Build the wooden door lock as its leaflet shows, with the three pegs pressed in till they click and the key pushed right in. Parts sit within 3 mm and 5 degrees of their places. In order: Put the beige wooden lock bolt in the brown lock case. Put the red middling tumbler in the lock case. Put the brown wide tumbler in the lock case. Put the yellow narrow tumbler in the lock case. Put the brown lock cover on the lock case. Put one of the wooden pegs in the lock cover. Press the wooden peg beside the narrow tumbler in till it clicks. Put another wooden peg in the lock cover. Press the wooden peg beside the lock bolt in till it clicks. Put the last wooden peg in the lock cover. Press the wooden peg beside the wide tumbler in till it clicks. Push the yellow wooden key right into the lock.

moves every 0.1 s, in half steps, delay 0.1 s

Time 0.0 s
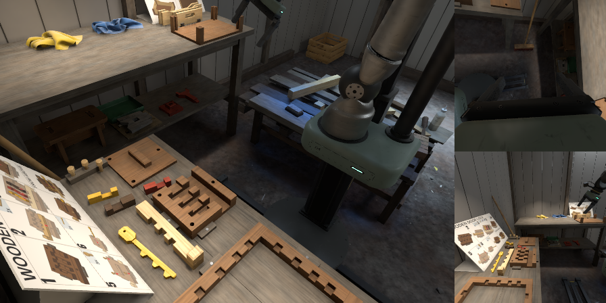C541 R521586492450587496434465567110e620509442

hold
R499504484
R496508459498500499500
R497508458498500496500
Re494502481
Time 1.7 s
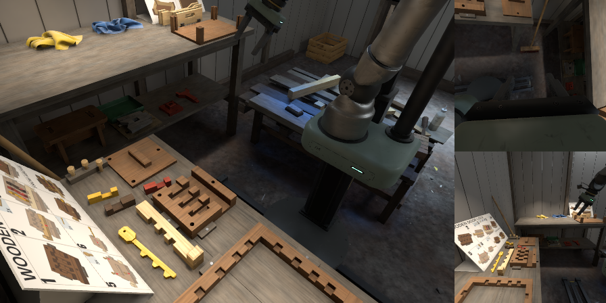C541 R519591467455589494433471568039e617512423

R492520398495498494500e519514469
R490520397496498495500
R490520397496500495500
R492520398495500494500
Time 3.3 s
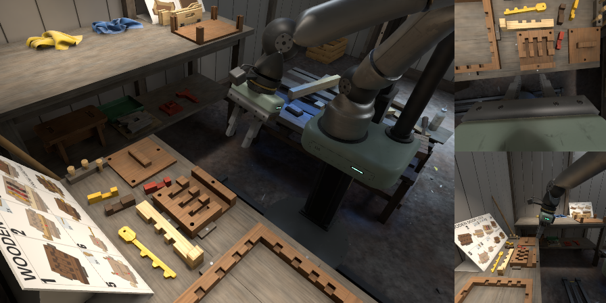C541 R512610375472594482429492570039e614524398

R490518397495498494500
R490518397494500495500
R492518401495500496500
R490518410496500495500
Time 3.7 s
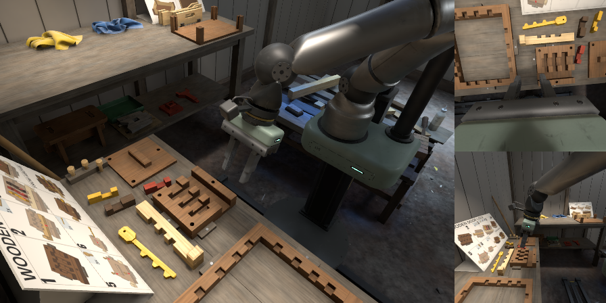C541 R511613355476595480428497570039e609532387

R493514430
R495508451497498498500
R497504470
R496502485
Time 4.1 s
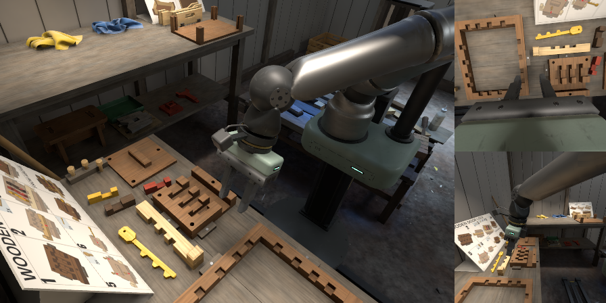C541 R509616343479595478428500569039e606538381

hold
hold
R500500500
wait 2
R497502500
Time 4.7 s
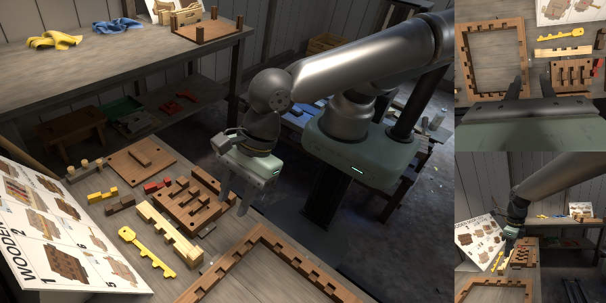C541 R509616342479595478428500569039e606538381

R484516498
R468532493
R453546489497502500500
R447556487
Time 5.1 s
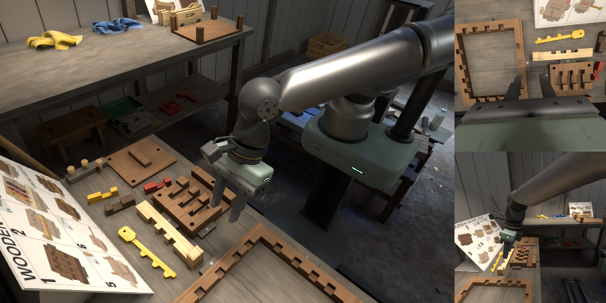C541 R501624341478595477428500570039e600542377

R454564485499500502500e450536477
R466564485
R478552489
R489538492
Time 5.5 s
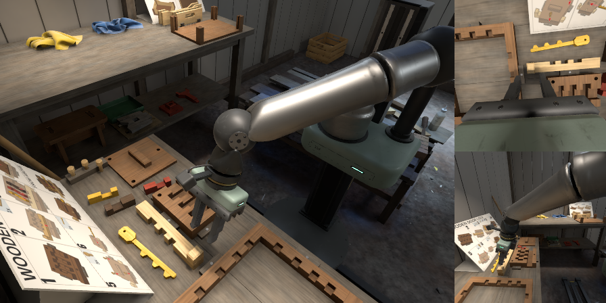C541 R495637338478595477428500570039e591550372

R495522494
R497512498
R498506499
hold
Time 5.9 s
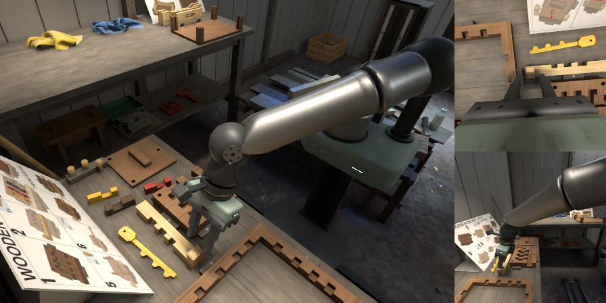C541 R494639337478595477428500570039e590553371

hold
R495516496
R493534492
R492538491
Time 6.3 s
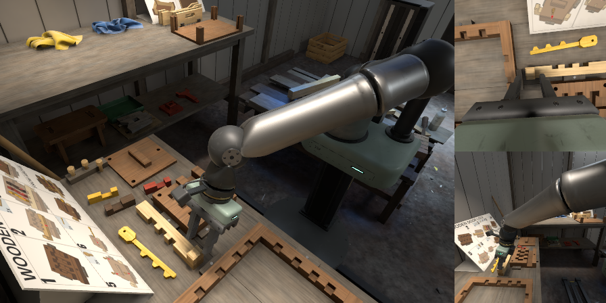C541 R493644336478595477428500570039e588555370

R490530493
R492526494
R496520495
R500510497
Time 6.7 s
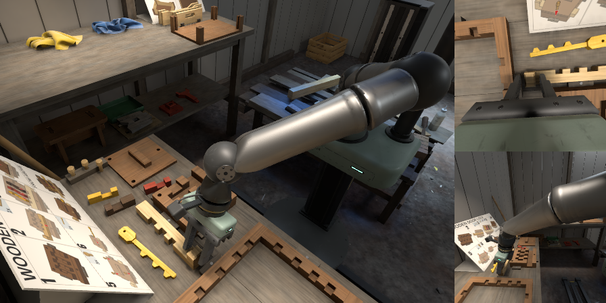C541 R492649335478595477428500570039e586559368

hold
hold
hold
R500500500500500500461
hold
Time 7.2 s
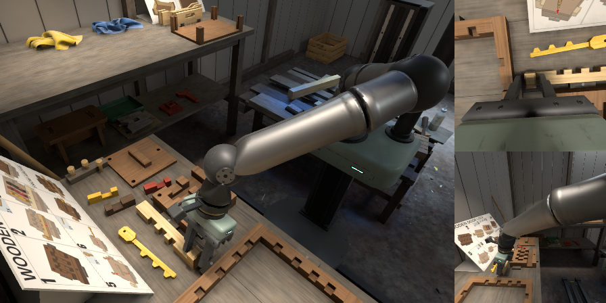C541 R492649335478595477428500570021e586559368

hold
hold
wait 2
R500474503
R504450505
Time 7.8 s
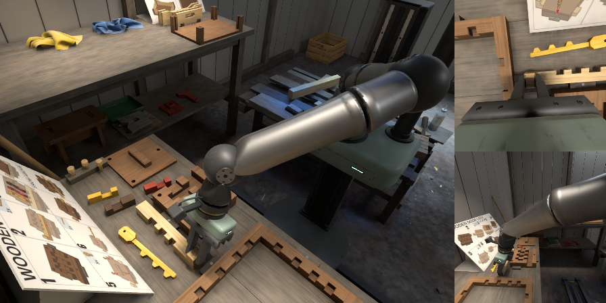C541 R492645335478595477428500570021e586558369

R516434519e522456521
R526434535e533444530
R539444555e541442531
R551464566e548442536
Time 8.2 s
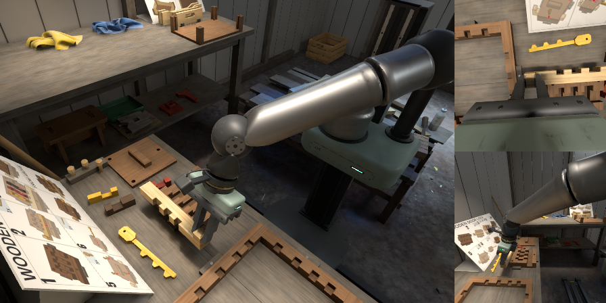C541 R499633344478595476428500570021e593547375

R557478573e547442541
R558488576e546446542
R556502572e537454541
R549516562
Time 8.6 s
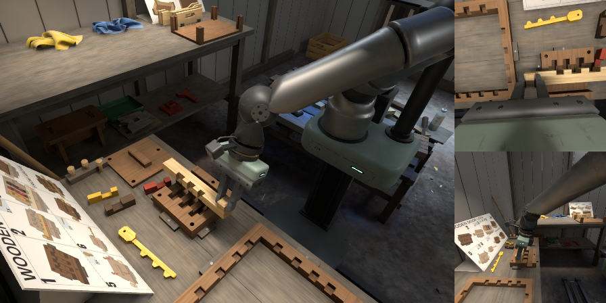C541 R511631360478595476428501570021e603534384

R530528540
R514534518
R504528505502498501500
R500516503
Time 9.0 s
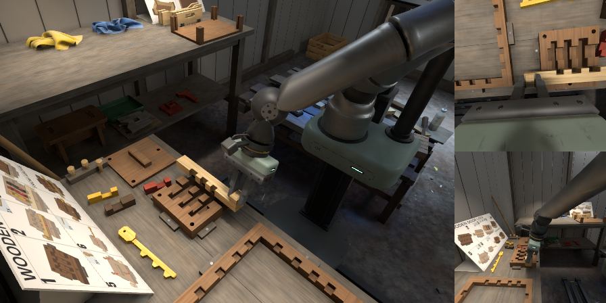C541 R514638364478595477427500569021e603533385

hold
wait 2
R500502500
R500508500
R499510502
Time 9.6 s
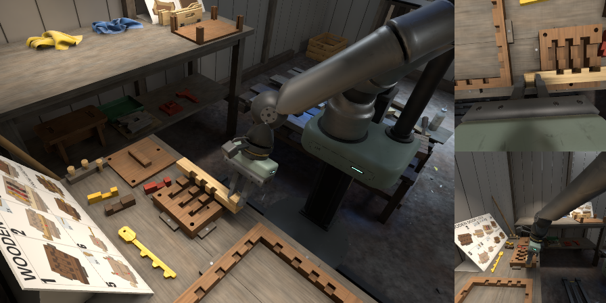C541 R514638364478595477428500569021e603534385

R499510502
R502512501
R502512501501502498500
R500510500
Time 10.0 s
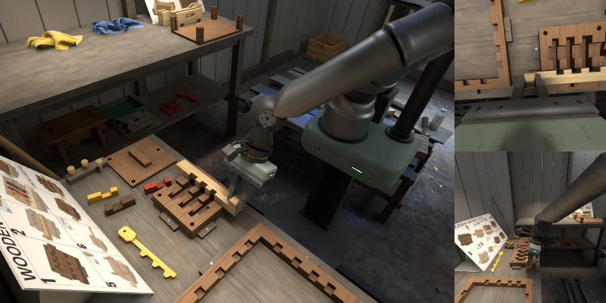C541 R514641365478595477428500569021e602535384

R500510500
R500510500
R500512500
R500512500
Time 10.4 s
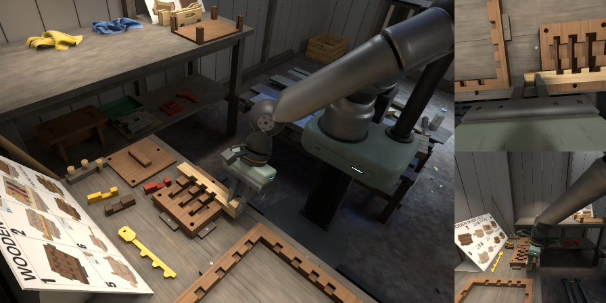C541 R514643365478595477428500569021e601536383

R500510500
R499510502
R499508502
hold
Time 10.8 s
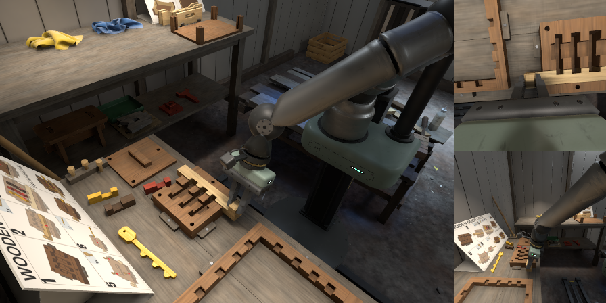C541 R514646365478595477428500569021e600537382

R502502501
hold
hold
R500500500500500500515
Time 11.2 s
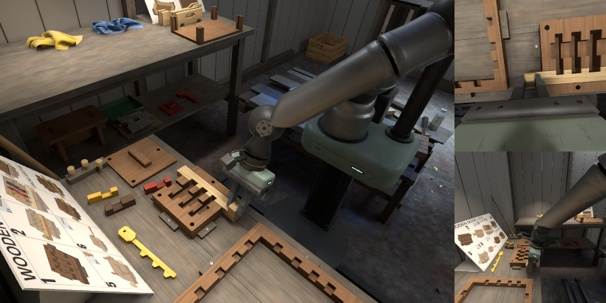C541 R514646365478595477428500569021e600537382

hold
hold
hold
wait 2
R500480500
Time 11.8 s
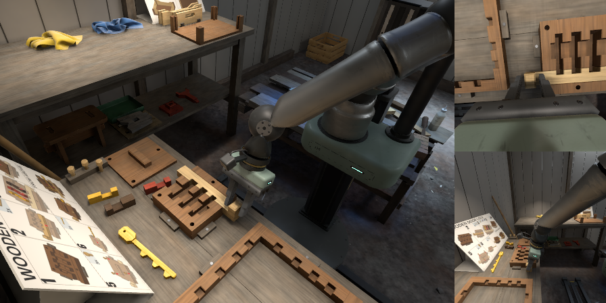C541 R514646365478595477428500569036e600537382

R500460500e513480520
R500454500
R500460500
R500476500
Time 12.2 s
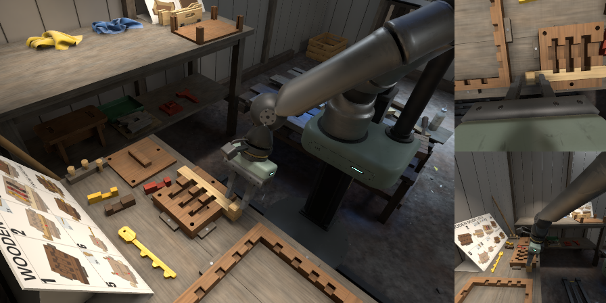C541 R514637365478595477428500569036e603533386

hold
hold
hold
B500499500
B500491500
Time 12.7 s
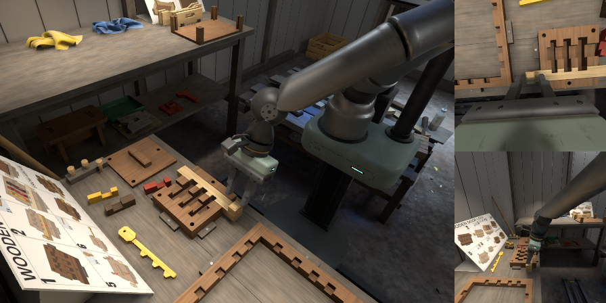C541 R514636365478595477428500569036e603533386

R500500500 B500476500
B500461500
B500453500
B500455500
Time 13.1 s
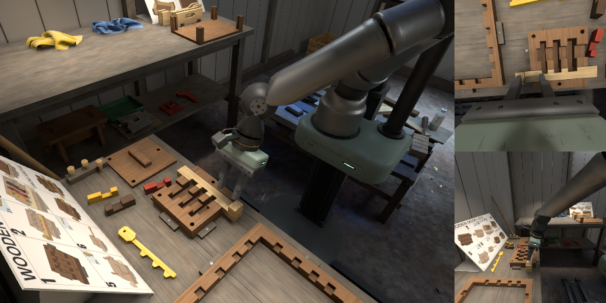C541 R503636375478595477428500569036e593533396

B500465500
B500481500
hold
hold
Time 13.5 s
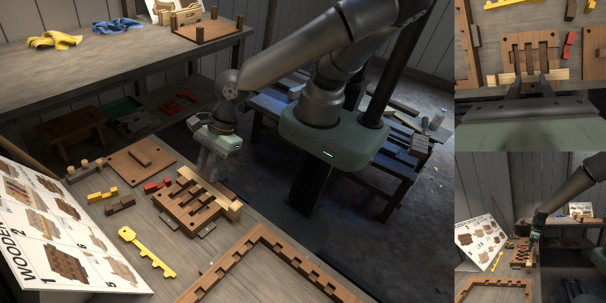C541 R495636383478595477428500569036e585533403

hold
hold
hold
R481500506504504495494
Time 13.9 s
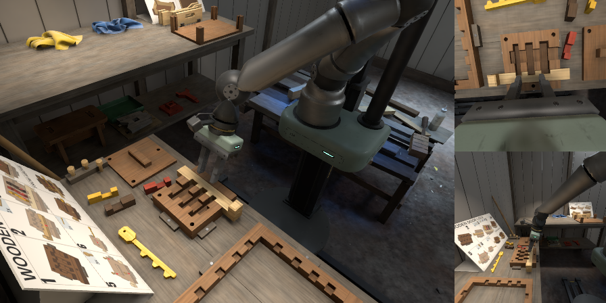C541 R496636382478595477428500569036e586533403

R462500511506510489500
R442502517509516484500
R432502521513518482500
R425502523514520481500
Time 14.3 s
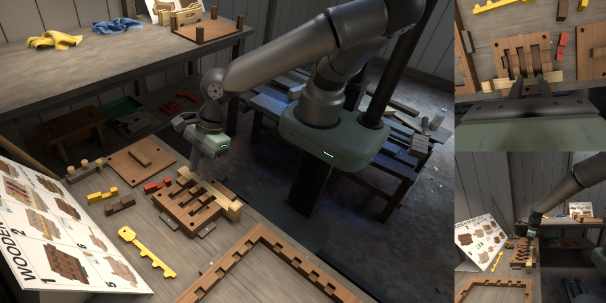C541 R486636385485598484434502575030e575542396

R425504523514522481500
R430516523515520484500
R441528518514516485500
R463532512507510490500
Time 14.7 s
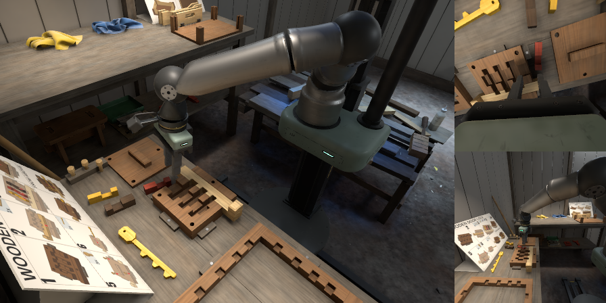C541 R470639389497600498447501585030e557555391

R484532505502504497500e476520499
R497524500
R500514500
R500506500
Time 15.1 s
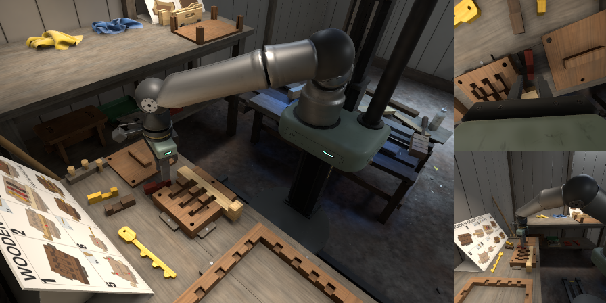C541 R467645391501600500450500586030e553559391

hold
hold
hold
R500518500
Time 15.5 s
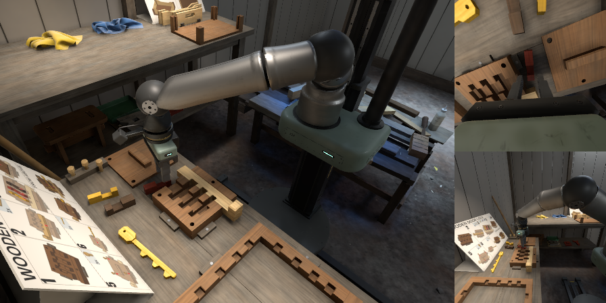C541 R467645391500600500450500586030e553559391

R500536500502500501500
R500534500
R500522500
R499512502
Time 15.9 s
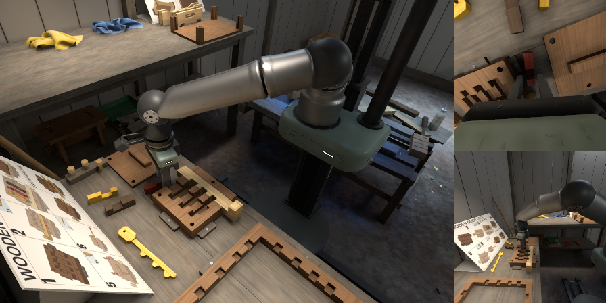C541 R467652391500600501450499586030e552562389

hold
hold
R500498500500500500470
hold
hold
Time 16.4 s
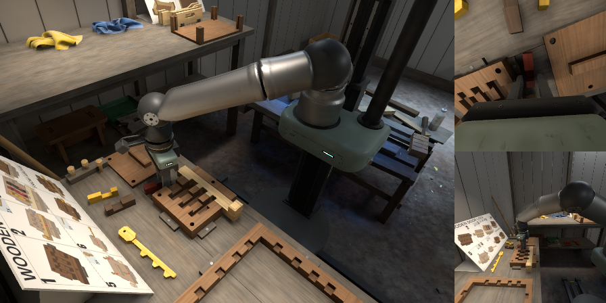C541 R467652391500600501450499586017e552562389

hold
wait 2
R501474498500496500500
R502448497500488500500
R508444493500462500500e511458518
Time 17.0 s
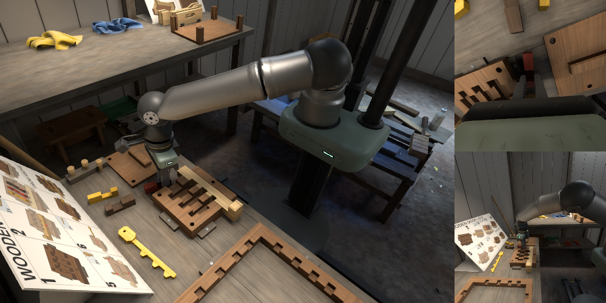C541 R467648390500600501447499585017e553559390

R512456487498434499500
R515472484498420499500
R516488482500414500500e512482507
R516494482500414500500e513492500
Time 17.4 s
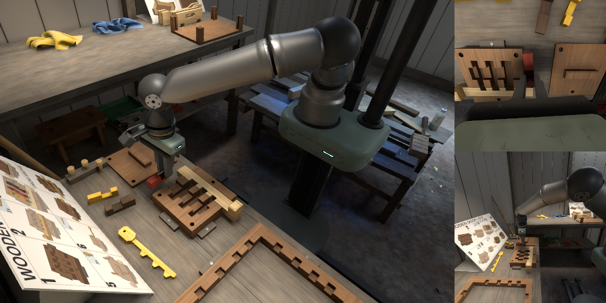C541 R470640387500600500409500541017e556552394

R516494485500414500500e510490503
R516494485500414500500e513494500
R516496482498414499500e512492501
R516496482501414498500e512496497
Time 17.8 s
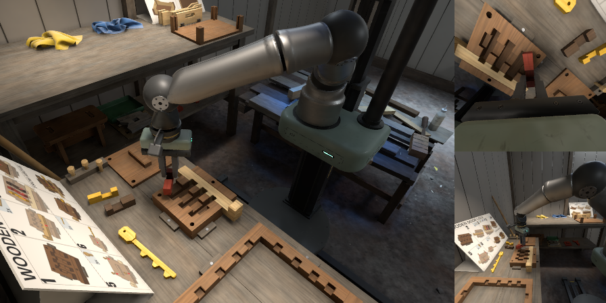C541 R474639383500600500403500476017e559550394

R516494485500414500500e513494500
R518494483500414500500e512492501
R515494484500414500500e513494500
R516496482498414499500e512496497
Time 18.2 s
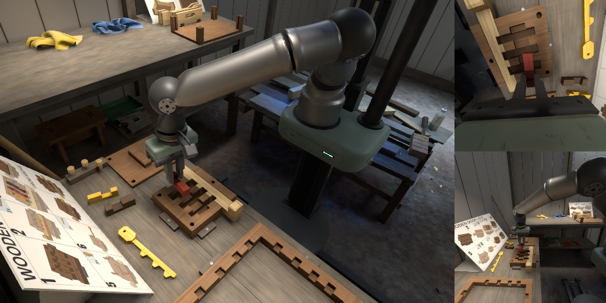C541 R477638380500600500432500426017e562549394

R516496482498414499500e514500495
R515494484500412500500
R515494484500412500500e513494500
R516494485500414500500e512492501
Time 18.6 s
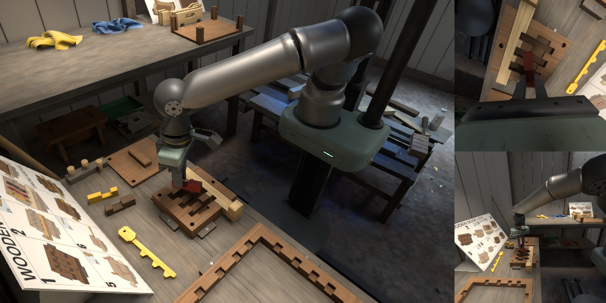C541 R481637376501600500493500400017e564548393

R518496483500416500500e514494501
R516496482500416500500e513496500
R515502484500422500500e512500497
R510514490500444500500e510512490
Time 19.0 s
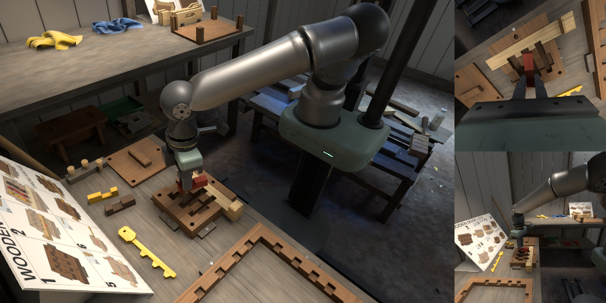C541 R484636373501600500555500416017e567547393

R506526495500468500500e504516488
R502524497500486500500
R500516500
hold
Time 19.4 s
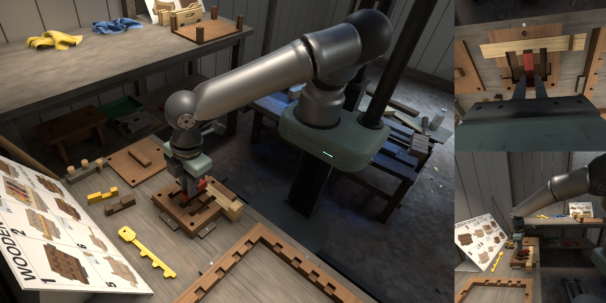C541 R486641372501600500572500430017e567549392

R500502500
hold
R500500500500498500500
hold
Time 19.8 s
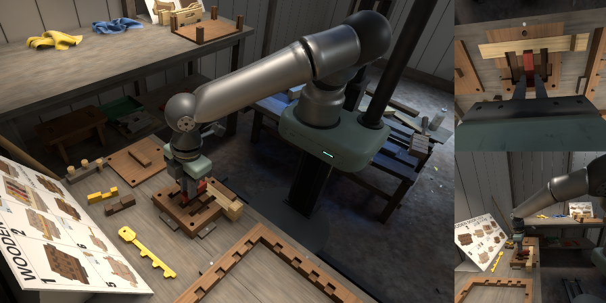C541 R486641372501600500572500431017e567549392

hold
R500502500
R500506500
R500510500
R500510500
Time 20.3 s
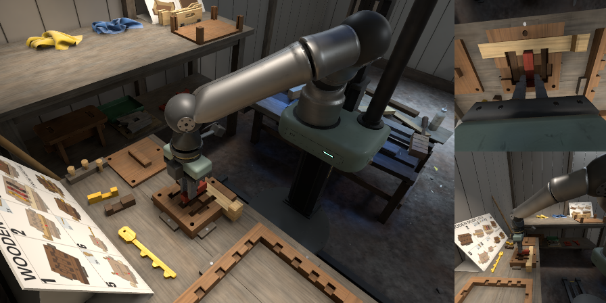C541 R485642372501600500572500431017e567550391

R502510501
R502512501
R501512498
R500510500499500502500
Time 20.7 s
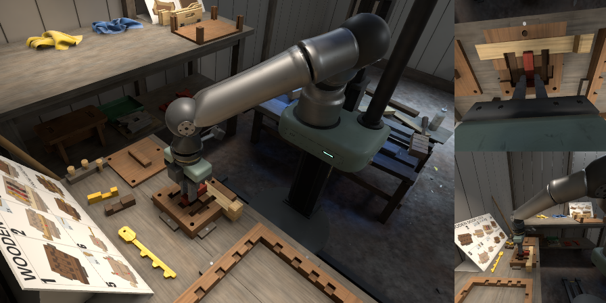C541 R486645372501600500572500431017e567551391

R500510500
R500510500
R500512500e503514490
R500512500e504516488
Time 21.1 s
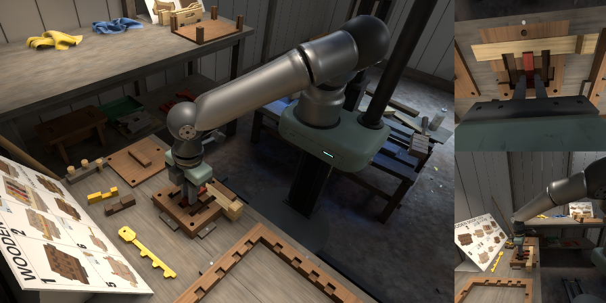C541 R486647372500600500572500431017e567553390

R500512500e503514490
R500510500e502514491
R500508500e500512493
hold
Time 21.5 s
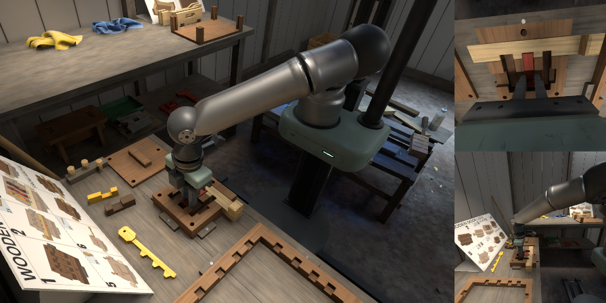C541 R486649372500600500572500431017e568555388

hold
R500500500500500500510
R500500500500500500508
hold
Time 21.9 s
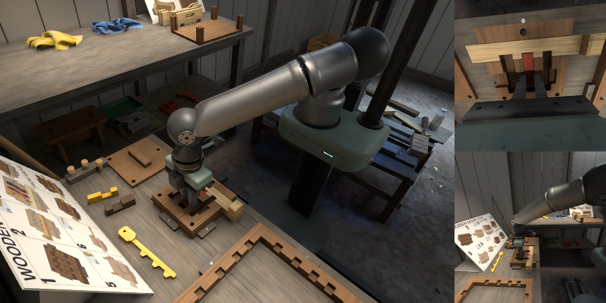C541 R486649372500600500572500431027e568555388

hold
hold
hold
R497476500500504500500
R493452500500514500514
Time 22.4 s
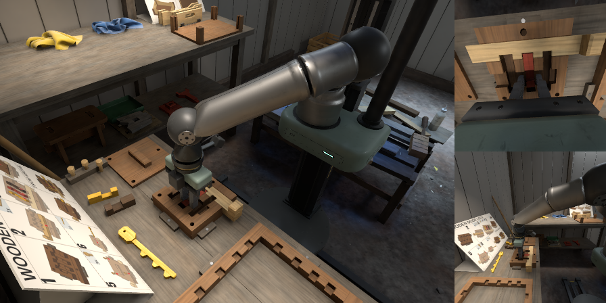C541 R485647372500600500571500430025e568555388

R483452500498540503500
R468470499496568505500
R463486499494582505500
R461494498492584504500
